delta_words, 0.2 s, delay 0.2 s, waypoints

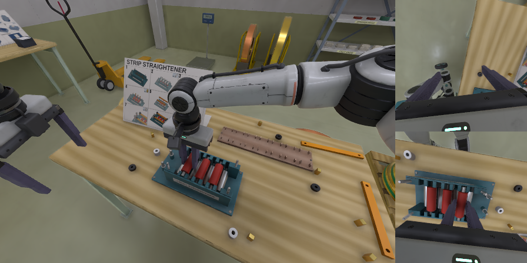R -27 437 282, 0 100 0, -91 0 41, 28. L -348 339 216, 0 100 0, 9 0 100, 128. Base. Camera 517, 0 72 70, 100 0 0

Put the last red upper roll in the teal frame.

R down 10 tipaway 0 close 28 L right 1 up 1 tipaway 0 B500500500
